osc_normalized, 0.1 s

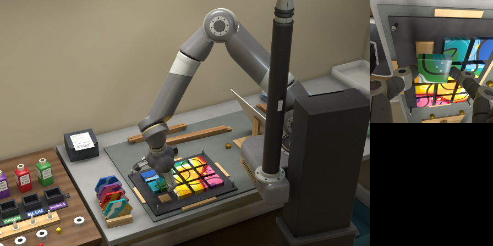R 281 400 95, 19 -18 -97, 97 19 16, 51, tips 0 -34 175, 30 124 157, 0 41 179, -30 125 157. Base. Camera -1338 772 1363, 82 -23 -52, -27 -96 -1

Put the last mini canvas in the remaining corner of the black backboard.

[-0.030, 0.018, -0.024, 0.000, 0.000, 0.000, 0.52, 0.000, 0.000, 0.000, 0.000, 0.000, 0.000, 0.000, 0.000, 0.000, 0.000, 0.000, 0.000, 0.000, 0.000, 0.000]
